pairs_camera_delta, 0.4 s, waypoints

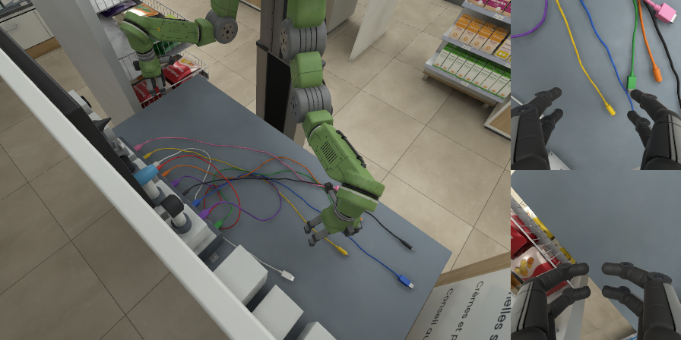R -373 -313 1065, -1 52 86, 21 84 -50, 15, tips 19 -16 130, 18 16 130, -18 16 131, -18 -16 131. L 210 173 770, -1 52 86, 96 -22 14, 101, tips 18 59 147, 18 -59 147, -18 -60 147, -18 59 147. Base. Camera 821, 1 -52 -85

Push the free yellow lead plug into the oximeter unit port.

R: position x=+0 y=+0 z=+0 grip=-1 thumb thumb_x=+0 thumb_y=+0 thumb_z=+0 index index_x=+0 index_y=+0 index_z=+0 middle middle_x=+0 middle_y=+0 middle_z=+0 ring ring_x=+0 ring_y=-1 ring_z=+0 | L: position x=+6 y=+9 z=+4 rotation rx=-0.4 ry=-4.1 rz=-6.8 grip=-25 thumb thumb_x=+0 thumb_y=-10 thumb_z=+0 index index_x=+0 index_y=+18 index_z=-5 middle middle_x=+0 middle_y=+16 middle_z=-1 ring ring_x=+0 ring_y=-18 ring_z=-4 | base forward=+0 left=+0 turn_left=+0.0
